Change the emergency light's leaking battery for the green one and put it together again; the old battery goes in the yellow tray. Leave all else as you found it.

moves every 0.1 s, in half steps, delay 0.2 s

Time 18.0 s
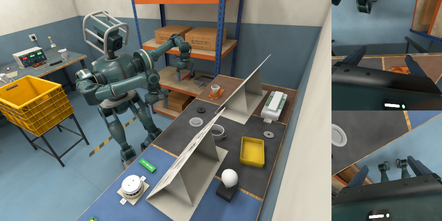C538 R474658451500600500422500438110e401613437 L521658545500600500578500563110e509613619

hold
R500496500 L500496500
R500488500e500488500 L500488500e500488500
R500474500e500474500 L500476500e500474500
R500464500e500464500 L500464500e500464500
R500454500e501458502 L500454500e500458500
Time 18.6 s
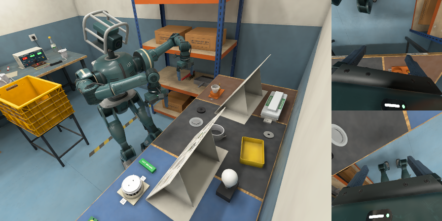C538 R474656451500600500422500438110e401612437 L521656545500600500578500563110e509612619

R500452500e501456502 L500450500e499454498
R500456500e500458500 L500456500e500458500
R500458500e500458500 L500458500e500458500
R500458500e500458500 L500458500e500458500
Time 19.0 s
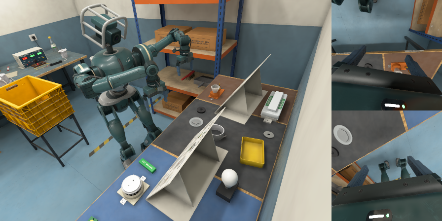C538 R474646451500600500422500438110e401603437 L521646545500600500578500563110e509603619

R500458500e500458500 L500458500e500458500
R500458500e500458500 L500460500e500458500
R500460500e500458500 L500460500e500458500
R500460500e500460500 L500460500e500460500
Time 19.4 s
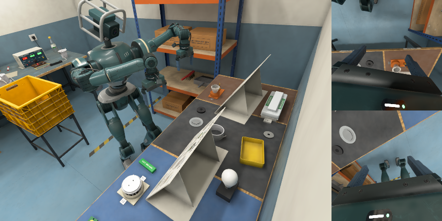C538 R474636451500600500422500438110e401594437 L521636545500600500578500563110e509594619

R500460500e500460500 L500460500e500460500
R500460500e500460500 L500460500e500460500
R500460500e500460500 L500460500e500460500
R500462500e500460500 L500460500e500460500
